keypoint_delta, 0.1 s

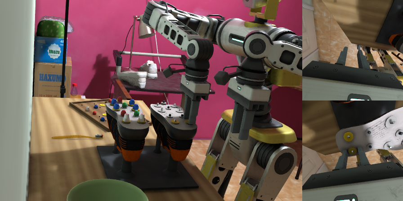R 161 362 1087, 0 100 0, -27 0 96, 32. L 249 303 849, 0 100 0, -26 0 97, 30. Base. Camera 1350, 3 28 96, 99 -12 0

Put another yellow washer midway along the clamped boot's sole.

R495470509498500499502500500 L500500500 B500500500
